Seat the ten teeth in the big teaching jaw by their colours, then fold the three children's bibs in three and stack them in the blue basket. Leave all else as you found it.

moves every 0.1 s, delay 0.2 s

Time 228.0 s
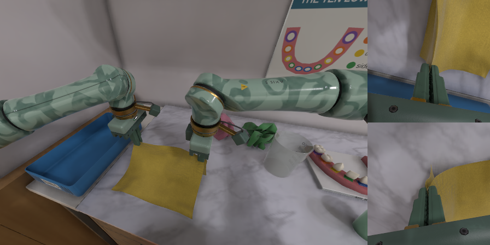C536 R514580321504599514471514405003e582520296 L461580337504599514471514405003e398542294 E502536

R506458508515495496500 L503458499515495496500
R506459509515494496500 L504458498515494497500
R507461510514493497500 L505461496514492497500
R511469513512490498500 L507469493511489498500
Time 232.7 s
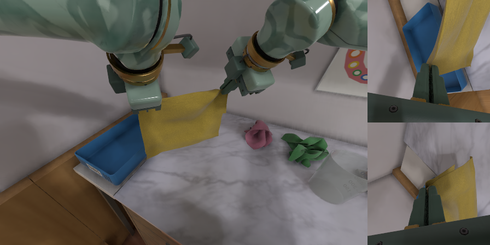C536 R528539344479577561526564428003e604510279 L477539326479577561525564428003e416497287 E502536

B507512569
B507511561
R501499499 L501499499500499500500 B506509551
B504506538
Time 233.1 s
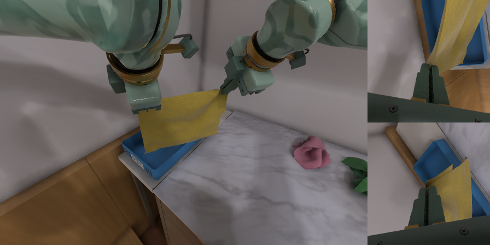C536 R528539344479577561526564428003e604510279 L477539326479577561525564428002e416497287 E502536

B502504524
B501502510
hold
hold
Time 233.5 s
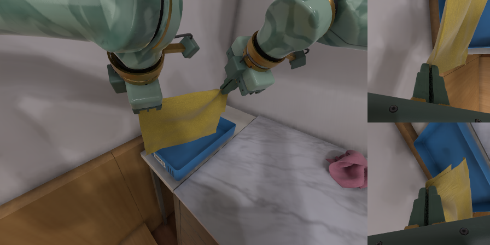C536 R529539345479577561526564428003e604510279 L477539326479577561526564428002e416497287 E502536

B500500500
hold
hold
hold
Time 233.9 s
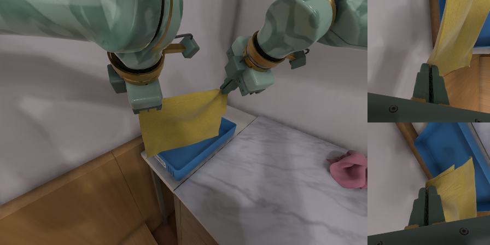C536 R528539345479576561526564428003e604510279 L477539326479577561526564428002e416497287 E502536

hold
hold
hold
hold
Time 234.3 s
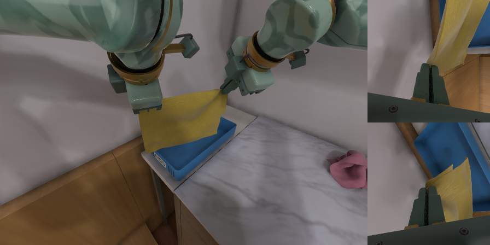C536 R528539345479576561526564428003e604510279 L477539326479577561526564428002e416497287 E502536

hold
hold
hold
hold
